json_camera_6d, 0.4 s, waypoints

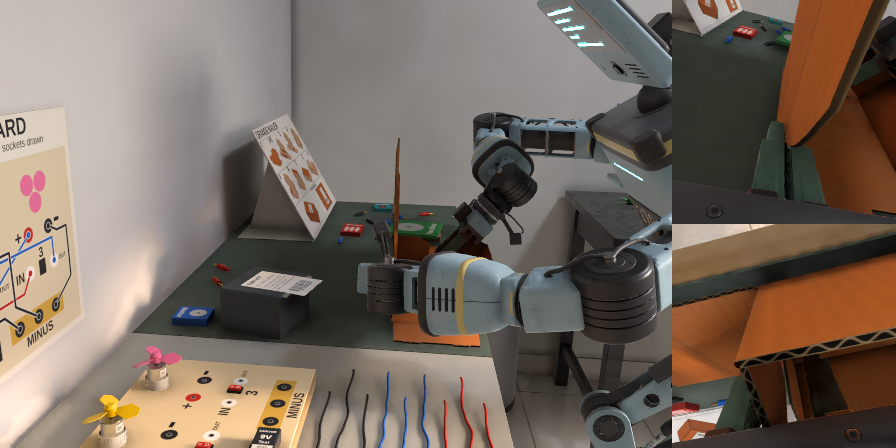R 226 64 1364, -67 69 27, -11 26 -96, 30. L 105 87 1159, 12 -4 99, 99 4 -12, 3. Base. Camera 1232, 1 -96 -26
{"right": {"position": [0.226, 0.064, 1.364], "rotation": [0.734, 0.672, 0.096, -0.113, 0.260, -0.959], "gripper": 0.030}, "left": {"position": [0.105, 0.087, 1.159], "rotation": [0.039, -0.998, -0.046, 0.992, 0.044, -0.117], "gripper": 0.003}, "base": [0.000, 0.000, 0.000]}

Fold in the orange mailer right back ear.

{"right": {"position": [0.185, 0.067, 1.369], "rotation": [0.737, 0.671, 0.084, -0.122, 0.254, -0.960], "gripper": 0.000}, "left": {"position": [0.105, 0.089, 1.161], "rotation": [0.038, -0.998, -0.045, 0.992, 0.043, -0.119], "gripper": 0.000}, "base": [0.000, 0.000, 0.000]}
